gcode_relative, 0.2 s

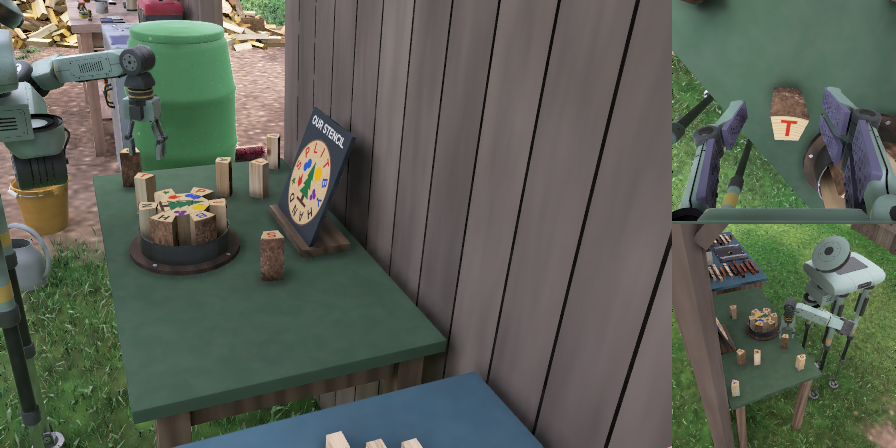R 496 125 164, 0 -1 -100, 83 -56 1, 69. Base. Camera 232 -1570 775, 40 80 -44, 90 -43 4

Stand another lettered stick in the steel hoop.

G91 G1 X-4.7 Y47.4 Z0.2 A0.4 B0.1 C1.7 S69.4
